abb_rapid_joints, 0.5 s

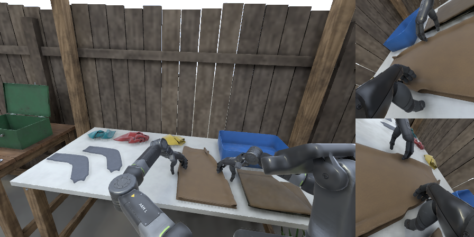R joints 97 14 -79 73 75 -56 10, 644 63 29, 5 6 -100, 65 76 8, 67, tips 15 6 125, 21 87 126, 4 88 125, -13 88 122, -27 86 110. L joints 97 55 -79 69 112 -62 -43, 646 326 28, 5 -7 -100, -63 77 -9, 66, tips 15 -6 124, 21 -88 126, 4 -87 126, -13 -88 122, -27 -87 110. Torso joints 144. Base. Camera -141 254 641, 93 11 -35, 13 -99 4
T_ROB_R: MoveAbsJ [97.5,13.9,-79.4,72.6,75.2,-55.7,9.9], vmax, fine, tool0;
T_ROB_R: g_MoveTo 66.8;
T_ROB_R: Set_thumb [14.9,5.7,124.5];
T_ROB_R: Set_index [21.3,87.4,125.7];
T_ROB_R: Set_middle [3.9,87.5,125.4];
T_ROB_R: Set_ring [-12.6,87.7,121.9];
T_ROB_R: Set_little [-26.6,86.4,109.9];
T_ROB_L: MoveAbsJ [97.2,54.6,-78.6,68.6,111.8,-62.0,-42.9], vmax, fine, tool0;
T_ROB_L: g_MoveTo 66.2;
T_ROB_L: Set_thumb [15.3,-6.1,124.4];
T_ROB_L: Set_index [21.2,-87.6,125.6];
T_ROB_L: Set_middle [3.8,-87.0,125.7];
T_ROB_L: Set_ring [-12.7,-88.2,121.8];
T_ROB_L: Set_little [-26.8,-86.6,109.9];
Set_torso [143.6];
Set_base [0.0,0.0,0.0];

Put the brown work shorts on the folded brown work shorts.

T_ROB_R: MoveAbsJ [96.1,13.7,-79.7,72.2,74.3,-54.6,9.7], vmax, fine, tool0;
T_ROB_R: g_MoveTo 66.6;
T_ROB_R: Set_thumb [15.0,6.6,124.5];
T_ROB_R: Set_index [21.3,87.1,125.7];
T_ROB_R: Set_middle [3.9,88.0,125.4];
T_ROB_R: Set_ring [-12.6,87.6,122.0];
T_ROB_R: Set_little [-27.3,90.0,108.7];
T_ROB_L: MoveAbsJ [95.3,54.3,-78.4,68.2,111.8,-60.7,-43.9], vmax, fine, tool0;
T_ROB_L: g_MoveTo 66.0;
T_ROB_L: Set_thumb [15.4,-7.0,124.4];
T_ROB_L: Set_index [21.2,-87.1,125.5];
T_ROB_L: Set_middle [3.9,-86.8,125.7];
T_ROB_L: Set_ring [-12.6,-87.5,121.8];
T_ROB_L: Set_little [-27.7,-90.2,108.5];
Set_base [-0.1,0.0,0.0];
